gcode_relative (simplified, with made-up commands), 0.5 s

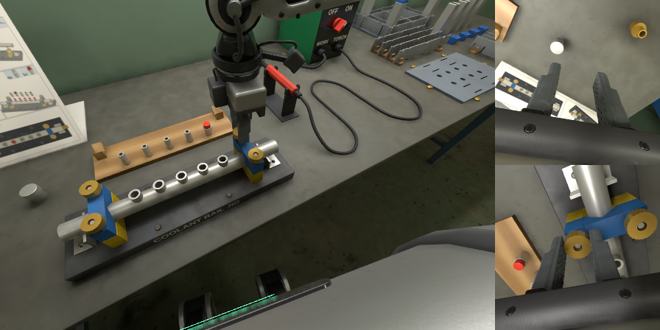R 391 -95 106, 0 0 -100, -100 -6 0, 27. L 362 332 216, 8 6 -99, -56 83 0, 37. Base. Head -17 54. Camera 110 -22 386, 57 -18 -80, -30 -95 0

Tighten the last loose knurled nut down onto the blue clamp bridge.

T1 G91 G1 X-0.5 Y0.0 Z0.9 A-0.2 B-0.2 C24.2 S41.8
